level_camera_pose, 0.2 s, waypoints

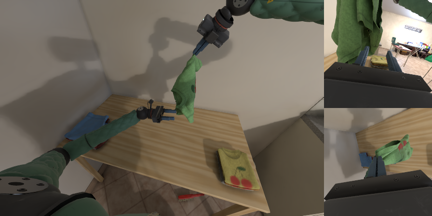R 155 144 550, -40 82 40, 86 49 -15, 2. L 68 480 485, 95 -18 -26, -26 0 -96, 50. Base. Camera 1555, 0 66 75, 100 0 0
R539536387460582540586549485002 L517620371595482474474500404050 B500500500

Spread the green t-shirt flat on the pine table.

R539536387460582540586549485000 L523619371595483474474500403036
